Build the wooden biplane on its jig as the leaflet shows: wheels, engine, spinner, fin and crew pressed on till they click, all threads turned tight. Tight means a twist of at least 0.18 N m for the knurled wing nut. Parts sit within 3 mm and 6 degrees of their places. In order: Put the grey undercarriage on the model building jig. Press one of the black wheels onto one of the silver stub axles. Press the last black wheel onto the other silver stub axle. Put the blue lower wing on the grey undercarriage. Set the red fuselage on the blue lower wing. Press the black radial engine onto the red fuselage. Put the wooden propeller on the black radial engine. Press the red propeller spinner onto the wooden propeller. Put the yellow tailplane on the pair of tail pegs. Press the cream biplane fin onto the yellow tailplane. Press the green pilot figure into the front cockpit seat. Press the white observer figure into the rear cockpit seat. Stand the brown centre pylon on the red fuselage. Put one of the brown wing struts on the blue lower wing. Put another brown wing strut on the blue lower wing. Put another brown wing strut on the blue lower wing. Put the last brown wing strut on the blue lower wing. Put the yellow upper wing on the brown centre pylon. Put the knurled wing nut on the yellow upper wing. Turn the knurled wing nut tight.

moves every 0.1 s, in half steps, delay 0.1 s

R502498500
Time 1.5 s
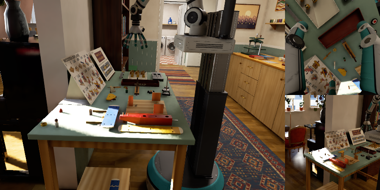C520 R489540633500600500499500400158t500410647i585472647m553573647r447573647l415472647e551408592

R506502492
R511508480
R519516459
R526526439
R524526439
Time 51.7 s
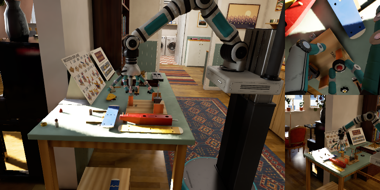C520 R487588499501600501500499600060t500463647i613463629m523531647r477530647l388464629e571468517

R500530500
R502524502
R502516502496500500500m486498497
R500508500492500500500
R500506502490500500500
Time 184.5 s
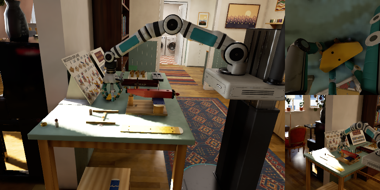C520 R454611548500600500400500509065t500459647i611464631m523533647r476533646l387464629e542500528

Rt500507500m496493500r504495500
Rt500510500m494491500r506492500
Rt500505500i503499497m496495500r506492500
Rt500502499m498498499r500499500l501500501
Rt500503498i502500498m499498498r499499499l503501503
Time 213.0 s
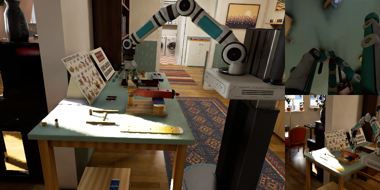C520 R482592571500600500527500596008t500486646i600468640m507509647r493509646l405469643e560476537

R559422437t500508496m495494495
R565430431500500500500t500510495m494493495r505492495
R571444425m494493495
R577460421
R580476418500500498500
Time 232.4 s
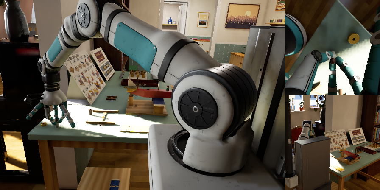C520 R406608449500600500527500596010t500487647i613463629m508511648r492510648l388463629e471498386

Rt500509496i494502505m495494496r505494496l506502505
Rt500509496i494502505m495494496l506502505
R502492498t500510495i494502505m494493496r506493496l505502504
R502484498t500510495i494502505m494492495r506492495l506502505
R502472498t500511494i494502504m494491494l506502504
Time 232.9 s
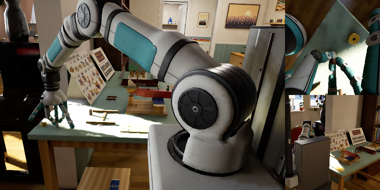C520 R406607449500600500527500596009t500488647i605466636m507510647r493510647l395466636e471498386

R502462498i495502504m493491494r507491494l505502504
R502462498t500512493i495501503
R502470498i495501503l503501502
R502484498i498500501l500500499
Ri498501501l499500499
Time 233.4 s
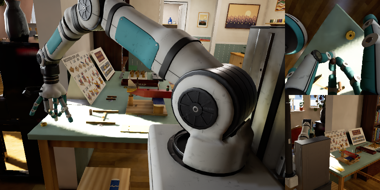C520 R406599449500600500527500596008t500489647i596468642m507510647r493510647l402468641e472494385

Ri498501501l502501501
Rl506502503
R502494498i497501501l505502503
R510486500500496500500i497501501l505501502
R522474501500494500500i497501501l504501502
R540452507500490502500i497501501l504501502
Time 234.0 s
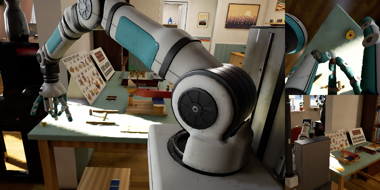C520 R406598449500600500526500597008t500489647i592470644m507510647r493510647l407470643e473493385

R556432509500484500500
R568418510500480500500
R570416510500480500500
R568418512500482500500
R562426510500482498500
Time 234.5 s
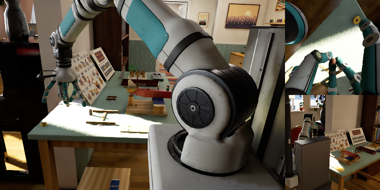C520 R421581452499600500512500599008t500489647i589471645m507510647r493510647l410471645e484477382

R546446507500486498500
R528468503
R514484500498498500500
hold
hold
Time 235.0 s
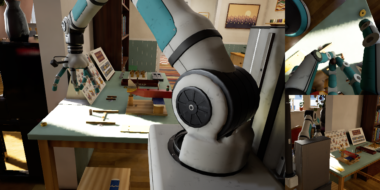C520 R431568454499600500502500600008t500489647i589471645m507510647r493510647l411471645e491470379

hold
R502498498 B498499500
B491496500
B481491500
R508496500500500500500 B471486500
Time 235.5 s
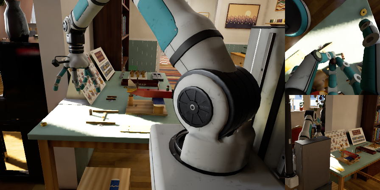C520 R433569455500600500501500600008t500489647i589471645m507510647r493510647l411471645e492470380

B462482500
B455479499
B449476499
B445473500
B442472500
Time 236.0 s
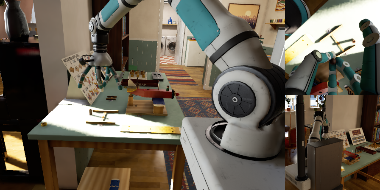C520 R458568466500600500502500600008t500489647i589471645m507510647r493510647l411471645e514470390

R500498500 B441472499
B441472499
B443473500
B447475500
B453477499
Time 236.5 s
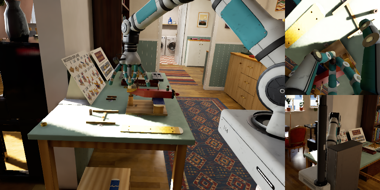C520 R490568482500600500502500600008t500489647i589471645m507510647r493510647l411471645e546470406

B460480499
B468485500
B477489500
B487494500
B495497500
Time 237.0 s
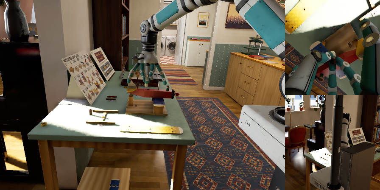C520 R508568490500600500502500600008t500489647i589471645m507510647r493510647l411471645e566470415

B497495500
Rr508492494 B495487500
B492479500
B488472500
B485466500
